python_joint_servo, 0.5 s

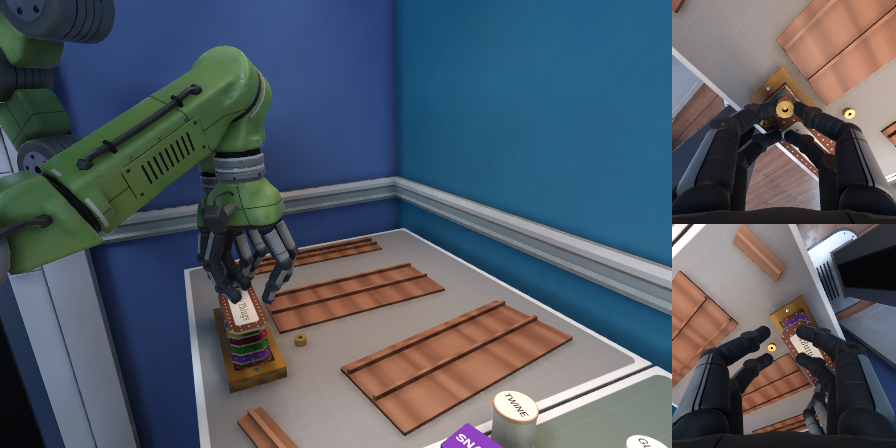R joints -29 -55 73 98 113 156 -10, 289 -80 140, 0 0 -100, -88 47 0, 28, tips 18 -22 147, 18 22 147, -18 22 146, -18 -22 147. L joints -33 -58 69 96 128 137 -58, 271 73 94, 0 0 -100, 77 -64 0, 15, tips 19 16 146, 18 -15 147, -18 -10 145, -18 8 145. Torso joints 750. Base. Camera 241 -589 386, 30 90 -31, 94 -33 -5
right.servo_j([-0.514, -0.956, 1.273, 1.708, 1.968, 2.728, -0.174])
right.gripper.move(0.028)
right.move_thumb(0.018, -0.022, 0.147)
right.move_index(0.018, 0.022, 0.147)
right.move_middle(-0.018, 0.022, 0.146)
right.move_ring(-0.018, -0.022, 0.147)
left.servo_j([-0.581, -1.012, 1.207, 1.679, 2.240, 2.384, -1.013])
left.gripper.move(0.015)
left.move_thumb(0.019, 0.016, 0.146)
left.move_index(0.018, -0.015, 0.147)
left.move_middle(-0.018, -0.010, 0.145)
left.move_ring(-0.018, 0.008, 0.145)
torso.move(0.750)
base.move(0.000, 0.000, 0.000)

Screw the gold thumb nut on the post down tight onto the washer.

right.move_index(0.018, 0.021, 0.147)
right.move_middle(-0.018, 0.022, 0.147)
right.move_ring(-0.018, -0.021, 0.147)
left.servo_j([-0.580, -1.001, 1.196, 1.682, 2.233, 2.392, -0.965])
left.gripper.move(0.018)
left.move_thumb(0.019, 0.018, 0.146)
left.move_index(0.018, -0.017, 0.147)
left.move_middle(-0.018, -0.011, 0.145)
left.move_ring(-0.018, 0.010, 0.145)
